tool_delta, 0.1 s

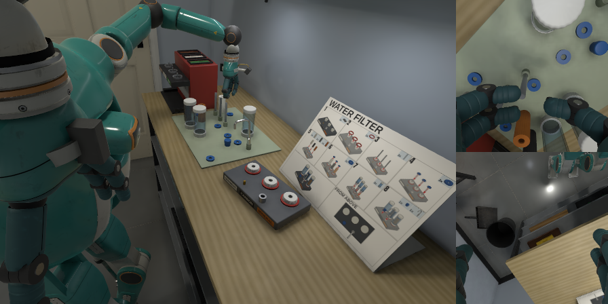R -132 221 163, 0 100 0, 4 0 100, 126, tips 0 -75 146, 12 74 147, -12 74 147. L 25 413 1029, 1 100 0, -35 0 -94, 22, tips 0 20 130, 12 -19 131, -12 -19 131. Base. Camera 571, 3 56 83, 100 -5 0

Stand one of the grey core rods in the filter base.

R500500500500500500500 L489487523501500498500t500500500i500500501m500500501
